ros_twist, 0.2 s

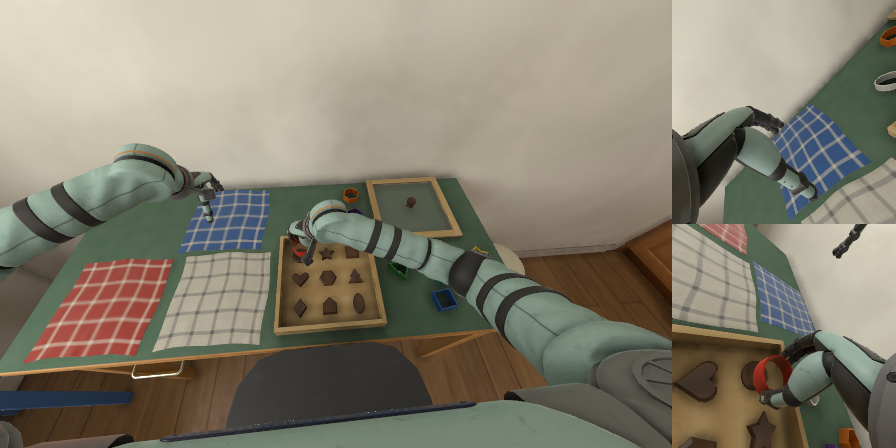R 441 54 871, 0 -1 -100, 71 71 -1, 48, tips 13 8 105, 18 69 105, 3 69 105. L 501 252 998, 0 0 -100, -100 0 0, 81, tips 13 10 103, 18 -89 104, 3 -90 105. Base. Head -5 50. Camera 104 -5 1423, 59 -6 -81, -9 -100 1

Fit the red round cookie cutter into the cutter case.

right_twist: {linear: {x: 0.000, y: 0.047, z: -0.016}, angular: {x: 0.00, y: 0.00, z: 0.00}}
right_gripper: {position: 0.034}
right_thumb: {thumb_x: 0.000, thumb_y: 0.000, thumb_z: 0.000}
right_index: {index_x: 0.000, index_y: 0.000, index_z: 0.000}
right_middle: {middle_x: 0.000, middle_y: 0.000, middle_z: 0.000}
left_twist: {linear: {x: 0.000, y: 0.000, z: 0.000}, angular: {x: 0.00, y: 0.00, z: 0.00}}
left_gripper: {position: 0.081}
left_thumb: {thumb_x: 0.000, thumb_y: 0.000, thumb_z: 0.000}
left_index: {index_x: 0.000, index_y: 0.000, index_z: 0.000}
left_middle: {middle_x: 0.000, middle_y: 0.000, middle_z: 0.000}
cmd_vel: {linear: {x: 0.000, y: 0.000}, angular: {z: 0.00}}
head: {pan: 0.00, tilt: 0.00}
